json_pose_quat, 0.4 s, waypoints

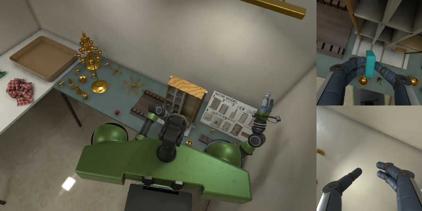R 499 -526 1446, 91 -38 16, -5 -51 -86, 33, tips 0 -25 145, 12 24 147, -12 24 147. L 569 -6 958, 35 -8 -93, -16 -99 3, 16, tips 0 18 145, 12 -15 146, -12 -15 146. Base. Camera -217 35 2276, 56 2 -83, 14 -99 6
{"right": {"position": [0.499, -0.526, 1.446], "rotation": [0.251, -0.484, 0.429, -0.721], "gripper": 0.033, "thumb": [0.000, -0.025, 0.145], "index": [0.012, 0.024, 0.147], "middle": [-0.012, 0.024, 0.147]}, "left": {"position": [0.569, -0.006, 0.958], "rotation": [0.029, 0.980, -0.077, 0.183], "gripper": 0.016, "thumb": [0.000, 0.018, 0.145], "index": [0.012, -0.015, 0.146], "middle": [-0.012, -0.015, 0.146]}, "base": [0.000, 0.000, 0.000]}

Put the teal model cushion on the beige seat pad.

{"right": {"thumb": [0.000, -0.025, 0.146], "middle": [-0.012, 0.026, 0.147]}, "left": {"position": [0.567, -0.029, 0.950], "rotation": [-0.027, 0.899, -0.321, 0.295], "gripper": 0.001, "thumb": [0.000, 0.010, 0.143], "index": [0.012, -0.009, 0.144], "middle": [-0.012, -0.009, 0.143]}}
